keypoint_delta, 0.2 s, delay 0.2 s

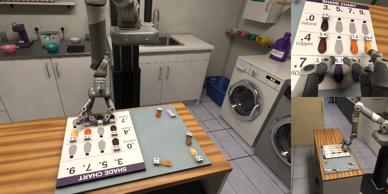R -203 563 678, 4 83 -55, -97 -10 -22, 21, tips 0 -24 176, 30 95 176, 0 20 178, -30 97 176. Base. Camera 617, 2 53 85, 100 -4 0

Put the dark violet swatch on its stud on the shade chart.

R500501500509500502491498498t500495500i500500500m500505500r500500500
